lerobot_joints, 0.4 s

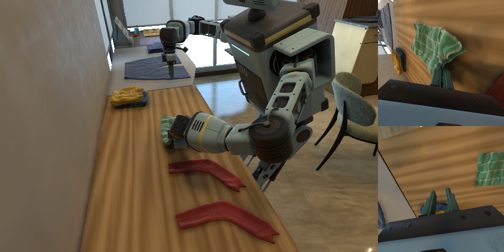R joints 116 70 -90 124 92 -92 54, 401 -327 982, 0 0 -100, 2 100 0, 24. L joints 91 49 -91 104 -71 43 -148, 459 103 862, -3 -72 -70, 7 69 -72, 2. Torso joints 438. Base. Camera 579 905 1445, -18 -82 -55, -97 23 -4
{"right_j1.pos": 116.2, "right_j2.pos": 70.4, "right_j3.pos": -90.4, "right_j4.pos": 123.8, "right_j5.pos": 92.0, "right_j6.pos": -91.6, "right_j7.pos": 54.4, "right_grip.pos": 22, "left_j1.pos": 91.5, "left_j2.pos": 49.2, "left_j3.pos": -90.6, "left_j4.pos": 103.7, "left_j5.pos": -70.7, "left_j6.pos": 43.4, "left_j7.pos": -148.1, "left_grip.pos": 2, "t1.pos": 438.1, "forward.pos": 0.0, "left.pos": 0.0, "turn_left.pos": 0.0}

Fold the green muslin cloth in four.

{"right_j1.pos": 116.2, "right_j2.pos": 70.4, "right_j3.pos": -90.4, "right_j4.pos": 123.8, "right_j5.pos": 92.0, "right_j6.pos": -91.6, "right_j7.pos": 54.4, "right_grip.pos": 22, "left_j1.pos": 99.6, "left_j2.pos": 50.1, "left_j3.pos": -93.4, "left_j4.pos": 106.3, "left_j5.pos": -77.0, "left_j6.pos": 51.9, "left_j7.pos": -137.5, "left_grip.pos": 3, "t1.pos": 438.1, "forward.pos": -0.1, "left.pos": -0.1, "turn_left.pos": 0.0}
